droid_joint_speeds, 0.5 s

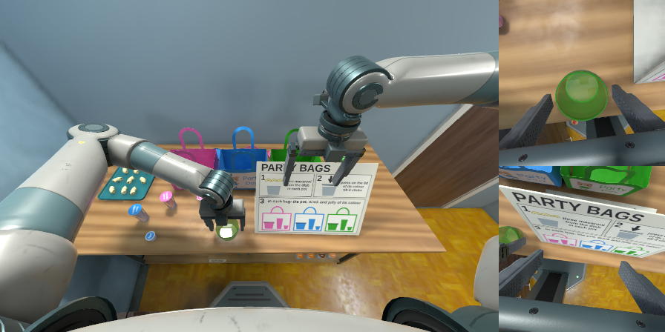R joints 106 43 -91 137 105 -88 93, 408 -171 286, 0 0 -100, 0 -100 0, 128. L joints 79 26 -106 135 -112 83 -67, 366 81 56, 0 1 -100, 1 -100 -1, 100. Torso joints 779. Base. Head 0 49. Camera 134 -1 662, 66 0 -75, 0 -100 0

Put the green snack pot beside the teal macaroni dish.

[0.00, 0.00, 0.00, 0.00, 0.00, 0.00, 0.00, 0.00, 0.00, 0.00, 0.00, -0.01, 0.00, 0.00, -0.02, 0.38, 0.000, 0.000, 0.000, 0.000, 0.00, 0.00]
